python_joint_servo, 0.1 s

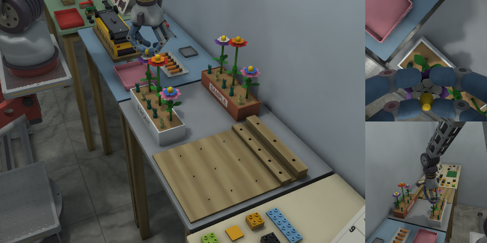R joints 34 13 128 -1 39 12, 615 -225 196, 0 -1 -100, 70 -71 0, 7, tips 18 -12 130, 18 11 130, -18 13 131, -18 -13 131. Torso joints 408. Base. Camera 286 -1161 734, 33 69 -64, 90 -43 0
arm.servo_j([0.589, 0.220, 2.235, -0.015, 0.685, 0.213])
arm.gripper.move(0.007)
arm.move_thumb(0.018, -0.012, 0.130)
arm.move_index(0.018, 0.011, 0.130)
arm.move_middle(-0.018, 0.013, 0.131)
arm.move_ring(-0.018, -0.013, 0.131)
torso.move(0.408)
base.move(0.000, 0.000, 0.000)

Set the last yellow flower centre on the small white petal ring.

arm.servo_j([0.591, 0.233, 2.238, -0.015, 0.673, 0.212])
arm.move_thumb(0.018, -0.011, 0.130)
arm.move_index(0.018, 0.012, 0.131)
arm.move_middle(-0.018, 0.001, 0.124)
arm.move_ring(-0.018, -0.001, 0.124)
